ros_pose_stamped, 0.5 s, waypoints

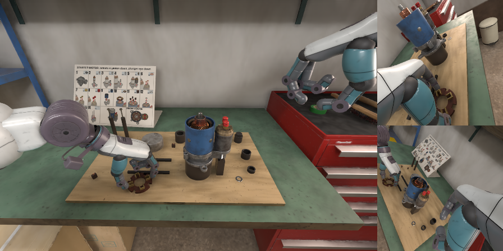R 570 -239 297, 0 0 -100, 84 54 0, 7, tips 24 39 134, 26 78 136, 9 54 93. L 605 161 35, 1 0 -100, -51 86 0, 41, tips 21 -16 153, 22 -101 155, 8 -55 87. Base. Camera 256 2 438, 86 2 -52, 2 -100 0
right_pose: {position: {x: 0.5700, y: -0.2393, z: 0.2968}, orientation: {x: 0.482, y: 0.876, z: 0.001, w: 0.001}}
right_gripper: {position: 0.0066}
right_thumb: {thumb_x: 0.0241, thumb_y: 0.0390, thumb_z: 0.1335}
right_index: {index_x: 0.0262, index_y: 0.0776, index_z: 0.1357}
right_middle: {middle_x: 0.0088, middle_y: 0.0543, middle_z: 0.0925}
left_pose: {position: {x: 0.6050, y: 0.1614, z: 0.0346}, orientation: {x: -0.265, y: 0.964, z: 0.001, w: 0.003}}
left_gripper: {position: 0.0414}
left_thumb: {thumb_x: 0.0214, thumb_y: -0.0161, thumb_z: 0.1535}
left_index: {index_x: 0.0216, index_y: -0.1010, index_z: 0.1550}
left_middle: {middle_x: 0.0085, middle_y: -0.0547, middle_z: 0.0868}
base: {forward: 0.0000, left: 0.0000, turn_left: 0.000}

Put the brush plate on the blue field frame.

right_pose: {position: {x: 0.5702, y: -0.2393, z: 0.2968}, orientation: {x: 0.482, y: 0.876, z: 0.001, w: 0.000}}
right_thumb: {thumb_x: 0.0242, thumb_y: 0.0390, thumb_z: 0.1335}
right_index: {index_x: 0.0260, index_y: 0.0775, index_z: 0.1356}
right_middle: {middle_x: 0.0088, middle_y: 0.0544, middle_z: 0.0927}
left_pose: {position: {x: 0.6058, y: 0.1605, z: 0.0786}, orientation: {x: -0.273, y: 0.962, z: -0.004, w: 0.001}}
left_gripper: {position: 0.0250}
left_thumb: {thumb_x: 0.0223, thumb_y: -0.0249, thumb_z: 0.1530}
left_index: {index_x: 0.0223, index_y: -0.0919, index_z: 0.1544}
left_middle: {middle_x: 0.0085, middle_y: -0.0548, middle_z: 0.0855}
base: {forward: -0.0001, left: 0.0000, turn_left: 0.000}
